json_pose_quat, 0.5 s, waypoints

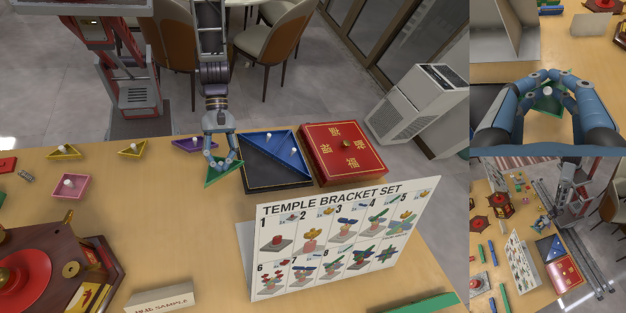R 663 358 111, 77 -3 -63, -3 -100 0, 0, tips 18 -5 146, 18 7 146, -18 11 147, -18 -12 147. Base. Camera 955 274 623, -51 21 -83, 21 97 11
{"arm": {"position": [0.663, 0.358, 0.111], "rotation": [0.007, 0.904, -0.014, 0.427], "gripper": 0.000, "thumb": [0.018, -0.005, 0.146], "index": [0.018, 0.007, 0.146], "middle": [-0.018, 0.011, 0.147], "ring": [-0.018, -0.012, 0.147]}, "base": [0.000, 0.000, 0.000]}

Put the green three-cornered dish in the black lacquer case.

{"arm": {"position": [0.665, 0.385, 0.112], "rotation": [-0.076, 0.890, 0.155, 0.421], "thumb": [0.018, -0.002, 0.145], "index": [0.018, 0.004, 0.144], "middle": [-0.018, 0.004, 0.145], "ring": [-0.018, -0.004, 0.145]}}
